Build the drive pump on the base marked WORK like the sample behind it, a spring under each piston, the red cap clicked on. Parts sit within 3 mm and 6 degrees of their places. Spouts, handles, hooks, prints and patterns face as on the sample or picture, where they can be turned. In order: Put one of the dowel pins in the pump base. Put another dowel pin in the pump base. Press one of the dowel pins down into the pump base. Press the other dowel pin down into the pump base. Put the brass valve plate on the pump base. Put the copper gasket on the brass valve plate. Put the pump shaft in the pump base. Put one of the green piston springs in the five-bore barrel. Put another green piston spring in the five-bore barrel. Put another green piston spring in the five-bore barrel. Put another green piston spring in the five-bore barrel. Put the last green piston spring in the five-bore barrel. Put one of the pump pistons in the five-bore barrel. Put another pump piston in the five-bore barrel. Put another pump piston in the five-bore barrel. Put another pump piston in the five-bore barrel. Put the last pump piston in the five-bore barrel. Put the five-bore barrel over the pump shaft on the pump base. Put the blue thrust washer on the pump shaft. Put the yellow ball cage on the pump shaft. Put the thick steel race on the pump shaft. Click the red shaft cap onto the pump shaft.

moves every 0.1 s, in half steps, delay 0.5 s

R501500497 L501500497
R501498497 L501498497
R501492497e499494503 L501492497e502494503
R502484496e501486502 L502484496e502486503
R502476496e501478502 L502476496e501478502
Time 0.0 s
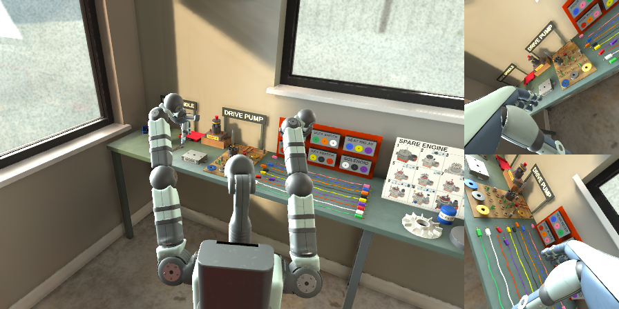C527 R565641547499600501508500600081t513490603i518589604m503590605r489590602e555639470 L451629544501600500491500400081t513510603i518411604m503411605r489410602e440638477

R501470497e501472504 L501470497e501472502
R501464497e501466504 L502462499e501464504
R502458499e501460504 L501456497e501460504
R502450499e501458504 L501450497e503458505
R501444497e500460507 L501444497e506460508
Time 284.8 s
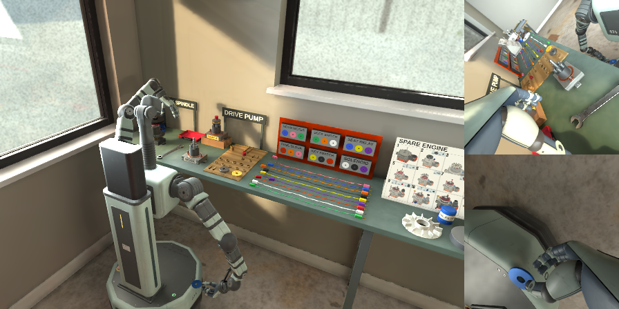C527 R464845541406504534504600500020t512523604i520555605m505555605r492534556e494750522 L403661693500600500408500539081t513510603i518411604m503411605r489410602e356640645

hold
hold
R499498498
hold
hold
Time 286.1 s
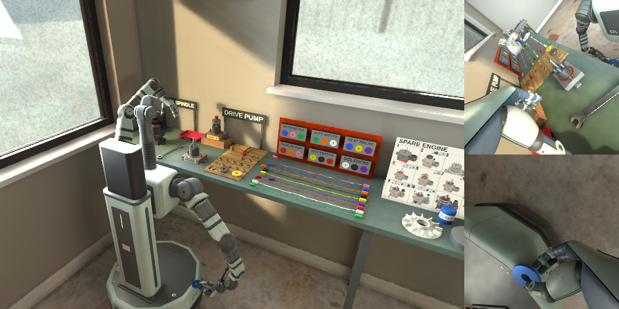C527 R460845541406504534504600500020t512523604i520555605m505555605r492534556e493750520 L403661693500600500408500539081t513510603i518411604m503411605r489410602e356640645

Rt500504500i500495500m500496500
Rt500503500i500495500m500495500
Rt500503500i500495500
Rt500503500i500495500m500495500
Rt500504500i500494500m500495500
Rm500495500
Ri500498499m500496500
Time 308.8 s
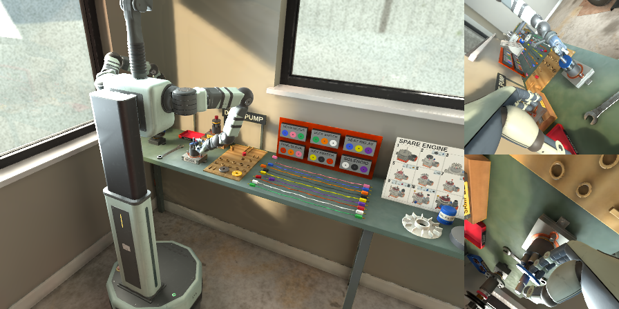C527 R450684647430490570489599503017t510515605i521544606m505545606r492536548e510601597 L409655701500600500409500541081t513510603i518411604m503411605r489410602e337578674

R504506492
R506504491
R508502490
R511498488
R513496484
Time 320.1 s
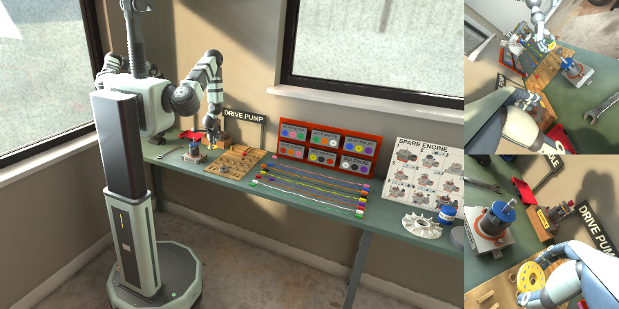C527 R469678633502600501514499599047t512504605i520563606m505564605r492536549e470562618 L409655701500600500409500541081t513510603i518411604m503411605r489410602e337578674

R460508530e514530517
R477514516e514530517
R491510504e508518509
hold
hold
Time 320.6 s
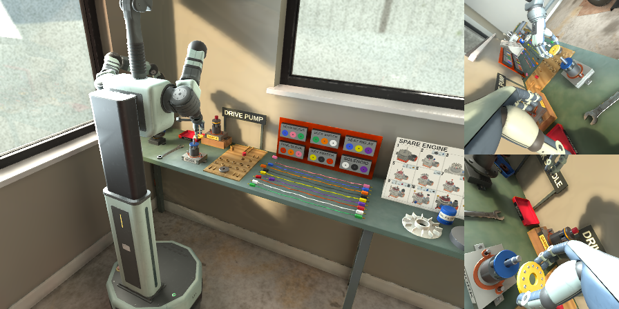C527 R449670649504600500515499599047t512504605i520563606m505564605r492536549e456555617 L409655701500600500409500541081t513510603i518411604m503411605r489410602e338578674

hold
hold
hold
R505500497
hold
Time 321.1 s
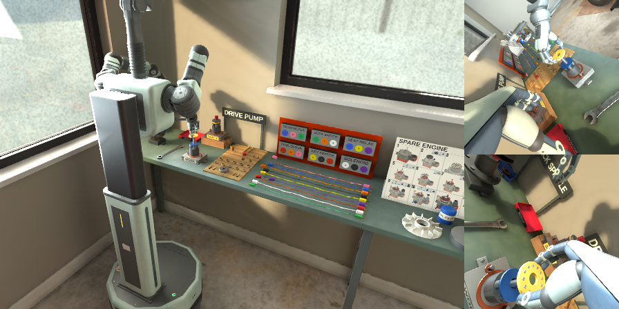C527 R443672654504600500515499599047t512504605i520563606m505564605r492536549e458559620 L409655701500600500409500541081t513510603i518411604m503411605r489410602e338578674

hold
hold
R502502496501500502500e514508503
R502506496e527514504
R502510496501500502500e531520506
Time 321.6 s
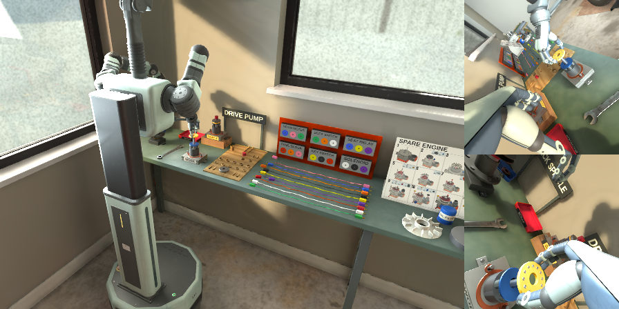C527 R444672653504600500515499599047t512504605i520563606m505564605r492536549e458559620 L409655701500600500409500541081t513510603i518411604m503411605r489410602e338578674

R501510497501500502500e523520506
R501514497
R501516497
R501520497
R499522498
R501528497
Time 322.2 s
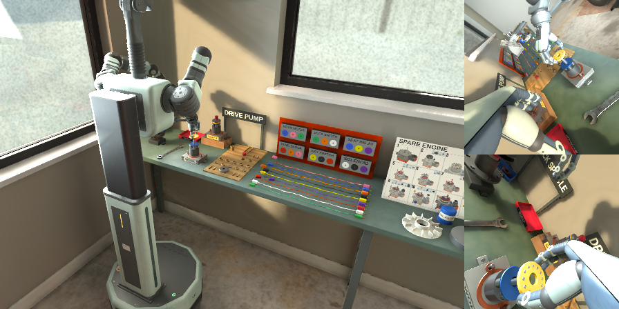C527 R444673653503600501515499599047t512504605i520563606m505564605r492536549e462562620 L409655701500600500409500541081t513510603i518411604m503411605r489410602e338578674

R501528497e518534509
R501524497e525536507
R501518497e522528504
R501508497
hold
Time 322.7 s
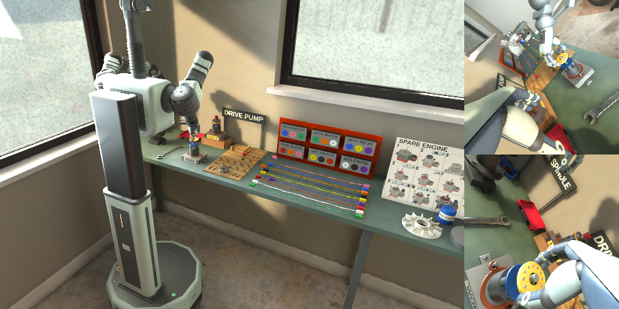C527 R444678653502600501515499599047t512504605i520563606m505564605r492536549e463567622 L409655701500600500409500541081t513510603i518411604m503411605r489410602e338578674

hold
hold
Rt500505500i499497499m500498499
Rt500502500i500499500m500499500
Rt500499500i500501500m500501500
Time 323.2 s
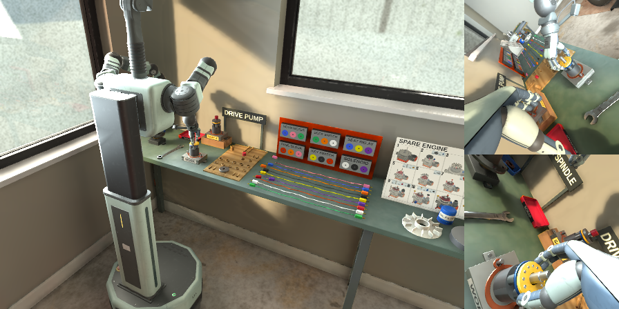C527 R444684653502600501515499599047t512504605i520563606m505564605r492536549e467574624 L409655701500600500409500541081t513510603i518411604m503411605r489410602e338578674

hold
Rt500499500i500501500m500501500
Rt500499500i500501500m500502500
Rt500497500i500503500m500503500
Rt500494500i500508500m500509500r500499502
Rt500493500i500512500m500512500r500499504
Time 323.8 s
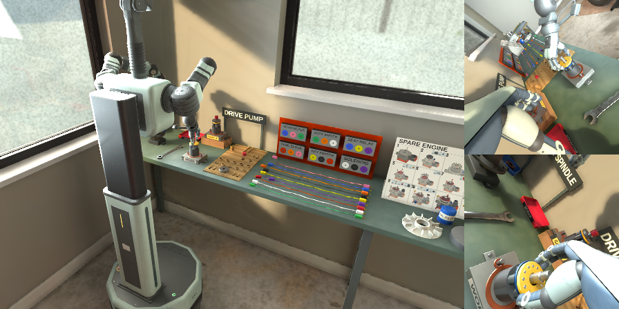C527 R444684653502600501515499599048t512503604i520564606m505564605r492536549e466574624 L409655701500600500409500541081t513510603i518411604m503411605r489410602e337578674

Rt500496500i500511500r500499504
Rt501500500r500499504
Rt500502500
Rt500503500
Rt500503500r500500501
Rt500503500
hold
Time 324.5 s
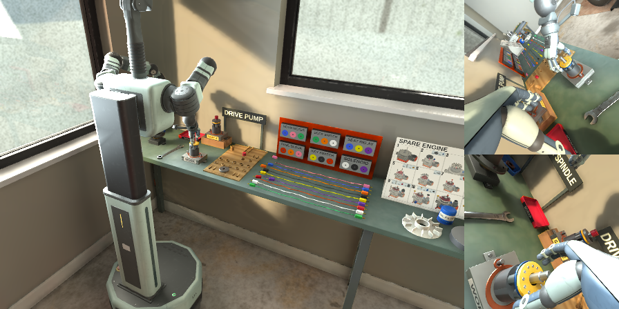C527 R444684653502600501515499599069t512495604i520576606m506577605r492534552e466573624 L409655701500600500409500541081t513510603i518411604m503411605r489410602e338578674

R501494497
R504472495
R510448490
R531440474
R550450453
R567480439501500502500
R573512433
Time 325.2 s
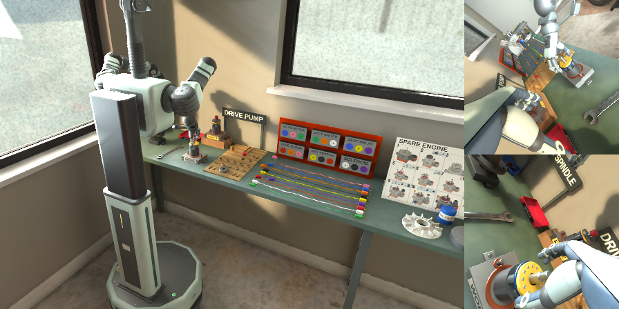C527 R444683653502600501515499599066t513500605i520578606m506578605r492534555e466573624 L409655701500600500409500541081t513510603i518411604m503411605r489410602e338578674

R576534431499500503500
R574540432e632554431
R573542433e636564409
R570544432499498503500e622568395
R568544434
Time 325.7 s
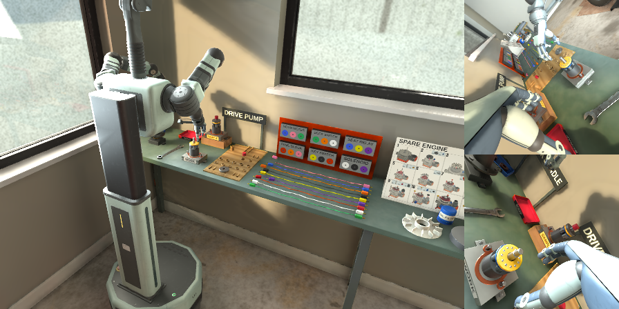C527 R455673644502600502515498599066t513500605i520578606m506578605r492534555e476562616 L409654701500600500409500541081t513510603i518411604m503411605r489410602e338578674

R568544436
R561546444
R555546453501498502500
R539546466
R523542477
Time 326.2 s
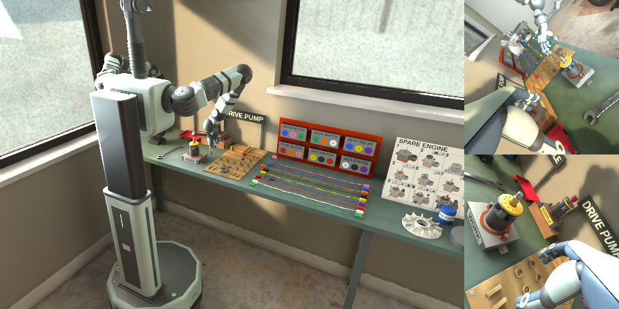C527 R474684627500600501515499599066t513500605i520578606m506578605r492534555e507575597 L409655701500600500409500541081t513510603i518411604m503411605r489410602e337578674

R509526489
hold
hold
hold
hold
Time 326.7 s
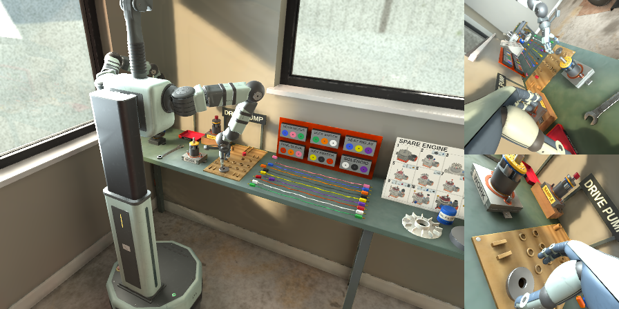C527 R488696615499600502514499599066t513500605i520578606m506578605r492534555e520589577 L409655700500600500409500541081t513510603i518411604m503411605r489410602e338578674

hold
R496498501
L499498498
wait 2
R499510498
R499520498
R499524498
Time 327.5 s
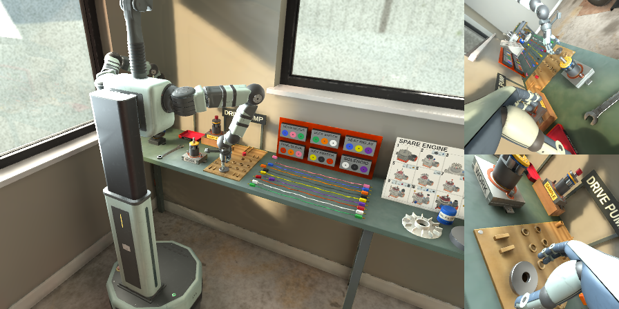C527 R489698614499600502514498599066t513500605i520578606m506578605r492534555e520592577 L409655701500600500409500541081t513510603i518411604m503411605r489410602e338578674

R501520497
R501516497
R499512498
hold
R499502498
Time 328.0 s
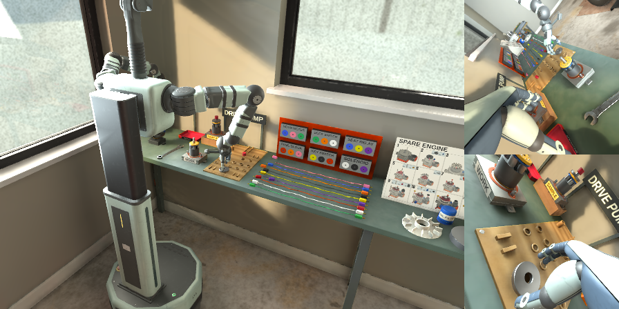C527 R488700614499600502514499599066t513500605i520578606m506578605r492534555e520594578 L409654701500600500409500541081t513510603i518411604m503411605r489410602e338578674

hold
hold
Rt500501500m500498500
Rt500504500i500497500m500495500
Rt500504500
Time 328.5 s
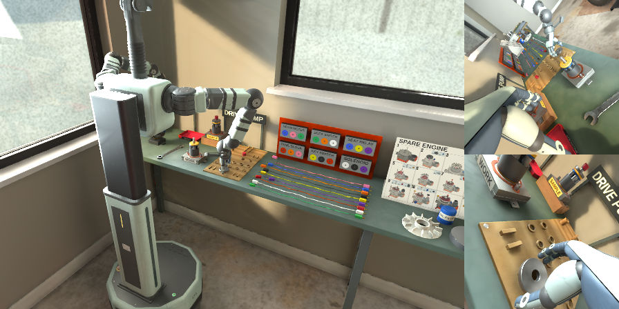C527 R489704614499600502514499599066t513500605i520578606m506578605r492534555e519598579 L409654701500600500409500541081t513510603i518411604m503411605r489410602e338578674

Rt500504500i500497500m500495500
Rt500504500i500497500m500495500
Rt500504500i500497500m500495500
Rt500504500i500497500m500495500
Rt500499500i500497500m500499500
Ri500497500
Ri500496500
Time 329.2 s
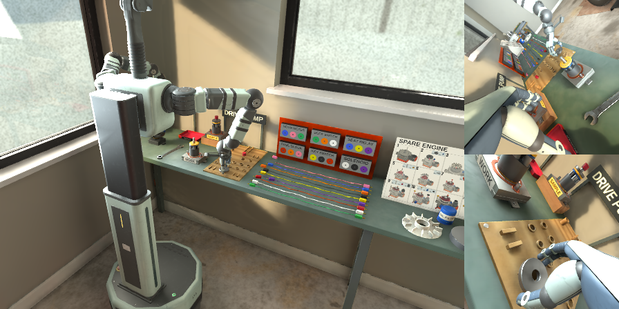C527 R489705614499600502514498599057t513505605i520575606m506573605r492534555e519598579 L409654701500600500409500541081t513510603i518411604m503411605r489410602e338578674

Ri500496500
Ri500496500
Ri500500499
Rt500505500i499499499m500497499
Rt500510500i499497500m500495499r500500498
Rt500511500i499495500
R499496498t500511500i500494500m500495500r500500497
R499484498m500494499
R499474498r500500498
R499478498r500500498
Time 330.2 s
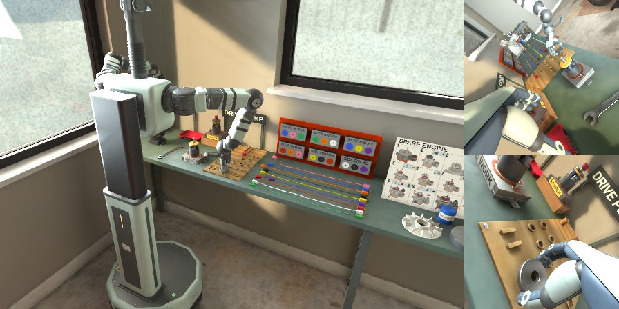C527 R489705614499600502514499599051t513506605i520569605m505569605r492534555e519598579 L409654701500600500409500541081t513510603i518411604m503411605r489410602e338578674

hold
Rr500500498
hold
R497494499r500500498
R492476503
